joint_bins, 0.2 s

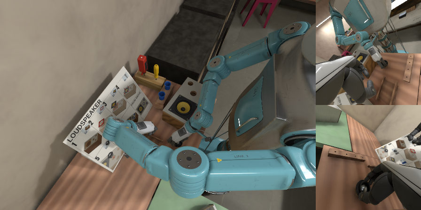R joints 51 1 -95 86 14 -64 64, 360 131 845, 1 0 -100, 81 58 0, 32, tips 14 19 124, 21 66 126, 4 67 125. L joints 95 25 -120 52 -34 82 64, 501 201 1003, 0 0 -100, 63 78 0, 5, tips 17 -33 107, 18 -61 108, 6 -44 74. Torso joints 401. Base. Camera 378 436 1734, 15 -48 -87, -95 -30 0

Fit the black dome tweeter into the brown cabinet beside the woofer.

141 137 130 152 141 116 125 46 128 128 128 128 128 128 128 128 128 128 128 128 128 128 128 128 12 128 128 128 128 128 128 128 128 128 128 128 128 128
